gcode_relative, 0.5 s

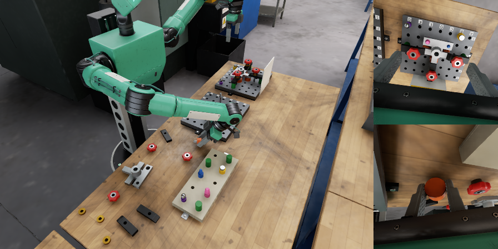R 598 -95 28, -49 -39 -78, 62 -78 0, 33. L 387 453 285, 0 -1 -100, -18 98 0, 110. Base. Camera 1070 -683 824, -50 54 -67, 75 66 -4

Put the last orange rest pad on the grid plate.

T1 G91 G1 X-12.1 Y34.4 Z78.8 A8.6 B-10.6 C0.7 S0.0
